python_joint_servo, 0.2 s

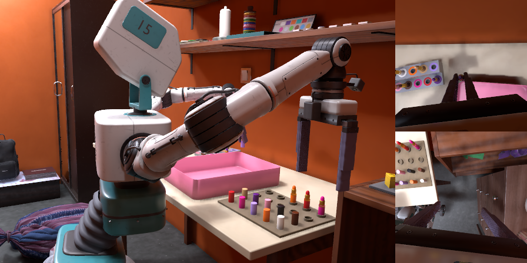R joints 156 64 -129 82 -68 115 -167, 389 -470 246, 0 0 -100, 0 -100 0, 128. L joints 120 50 -113 75 91 -78 45, 623 416 139, 39 16 -91, 38 -92 0, 18. Torso joints 214. Base. Camera -87 -1075 463, 30 94 -17, 95 -30 2
right.servo_j([2.714, 1.116, -2.256, 1.425, -1.183, 2.009, -2.910])
right.gripper.move(0.128)
left.servo_j([2.096, 0.874, -1.977, 1.306, 1.582, -1.355, 0.791])
left.gripper.move(0.018)
torso.move(0.214)
base.move(0.000, 0.000, 0.000)

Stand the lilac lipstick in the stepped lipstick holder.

right.servo_j([2.714, 1.115, -2.256, 1.424, -1.183, 2.010, -2.911])
left.servo_j([2.073, 0.906, -1.983, 1.188, 1.589, -1.326, 0.656])
left.gripper.move(0.000)
